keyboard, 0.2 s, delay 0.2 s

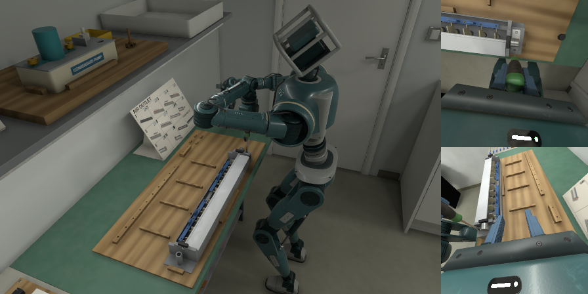R -36 812 1396, -32 50 -81, -93 0 37, 44. L 103 789 1278, -1 100 -1, 48 2 88, 29. Base. Camera 1828, -2 58 82, 100 3 0

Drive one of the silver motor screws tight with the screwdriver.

L> s1 e13 x29
